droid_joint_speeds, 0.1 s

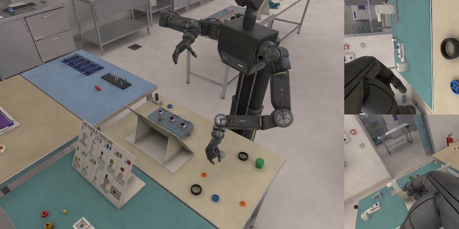R joints 99 56 -79 143 50 -66 147, 438 -26 583, 28 84 -46, 92 -37 -11, 81, tips 13 -10 103, 18 89 104, 3 90 105, -11 90 102, -24 88 86. L joints 20 40 -49 102 -17 -79 27, 508 317 179, 12 73 -68, -99 16 0, 12, tips 12 -22 105, 13 -56 105, 5 -37 62, -8 -34 56, -18 -33 50. Torso joints 923. Base. Camera 1137 839 1154, -44 -63 -64, -81 59 -2

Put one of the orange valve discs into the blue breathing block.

[0.06, -0.30, -0.02, -0.04, -0.06, -0.23, 0.14, 0.00, 0.000, 0.000, 0.000, 0.000, 0.000, 0.000, 0.000, 0.000, 0.000, 0.000, 0.000, 0.000, 0.000, 0.000, 0.000, -0.06, 0.12, 0.05, 0.00, 0.07, 0.13, 0.06, 0.85, 0.000, 0.000, 0.000, 0.000, 0.000, 0.000, 0.000, 0.000, 0.000, 0.000, 0.000, 0.000, 0.000, 0.000, 0.000, 0.000, 0.000, -0.008, -0.01]
